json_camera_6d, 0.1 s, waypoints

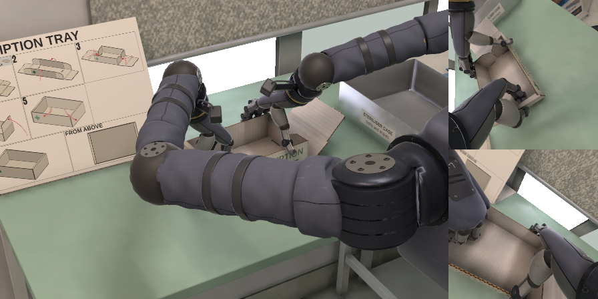R 90 -20 1572, -10 88 46, -55 -43 72, 96, tips 14 -36 106, 21 127 109, 4 128 110, -13 125 109, -29 120 90. L -37 50 1490, -26 90 36, -80 1 -60, 5, tips 16 -40 121, 23 -60 124, 6 -61 122, -10 -42 56, -22 -42 51. Base. Camera 882, -1 -84 -54
{"right": {"position": [0.090, -0.020, 1.572], "rotation": [-0.831, 0.180, -0.526, -0.548, -0.431, 0.717], "gripper": 0.096, "thumb": [0.014, -0.036, 0.106], "index": [0.021, 0.127, 0.109], "middle": [0.004, 0.128, 0.110], "ring": [-0.013, 0.125, 0.109], "little": [-0.029, 0.120, 0.090]}, "left": {"position": [-0.037, 0.050, 1.490], "rotation": [0.544, 0.445, -0.712, -0.798, 0.010, -0.603], "gripper": 0.005, "thumb": [0.016, -0.040, 0.121], "index": [0.023, -0.060, 0.124], "middle": [0.006, -0.061, 0.122], "ring": [-0.010, -0.042, 0.056], "little": [-0.022, -0.042, 0.051]}, "base": [0.000, 0.000, 0.000]}

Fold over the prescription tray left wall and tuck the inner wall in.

{"right": {"position": [0.089, -0.016, 1.576], "rotation": [-0.834, 0.182, -0.521, -0.542, -0.444, 0.713], "gripper": 0.096, "thumb": [0.016, -0.033, 0.109], "index": [0.021, 0.125, 0.110], "middle": [0.004, 0.128, 0.110], "ring": [-0.012, 0.123, 0.111], "little": [-0.029, 0.121, 0.088]}, "left": {"position": [-0.040, 0.052, 1.490], "rotation": [0.542, 0.441, -0.716, -0.830, 0.148, -0.537], "gripper": 0.001, "thumb": [0.020, -0.072, 0.103], "index": [0.020, -0.043, 0.116], "middle": [0.005, -0.044, 0.115], "ring": [-0.010, -0.041, 0.057], "little": [-0.022, -0.042, 0.051]}, "base": [0.000, 0.000, 0.000]}
